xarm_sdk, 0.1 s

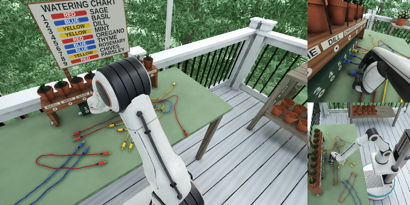R 698 -58 22, 43 2 -90, 4 -100 0, 10, tips 25 44 155, 25 90 157, 9 61 105, -14 57 94, -30 56 85. Base. Head -33 44. Camera 11 112 721, 61 -39 -69, -54 -84 0
arm.set_servo_cartesian([697.9, -58.2, 22.3, 180.0, -25.6, 2.4])
arm.set_gripper_position(65)
arm.move_thumb(24.6, 43.8, 154.9)
arm.move_index(24.6, 89.6, 156.6)
arm.move_middle(9.2, 61.5, 105.4)
arm.move_ring(-14.1, 57.2, 93.8)
arm.move_little(-29.9, 55.6, 84.6)
base.move(0.0, 0.0, 0.0)
head.move(-32.7, 43.9)

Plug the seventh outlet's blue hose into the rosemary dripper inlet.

arm.set_servo_cartesian([713.8, -59.0, 10.3, 179.9, -25.9, 2.1])
arm.move_thumb(24.7, 43.9, 154.9)
arm.move_index(24.2, 89.4, 156.7)
arm.move_middle(9.2, 61.5, 105.5)
arm.move_ring(-14.3, 57.8, 93.6)
arm.move_little(-29.4, 55.7, 84.6)
